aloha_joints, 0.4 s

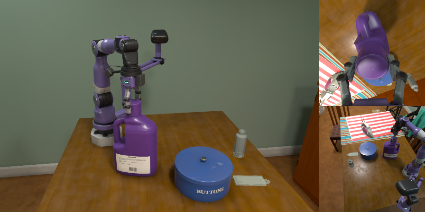R joints 16 2 85 3 93 146, 271 -83 267, 1 0 -100, -24 97 0, 56. Camera 793 -596 579, -57 72 -39, 79 62 0
[0.287, 0.041, 1.477, 0.057, 1.617, 2.553, 0.68]

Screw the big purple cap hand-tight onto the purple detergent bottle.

[0.305, 0.045, 1.476, -0.068, 1.619, 2.670, 1.00]
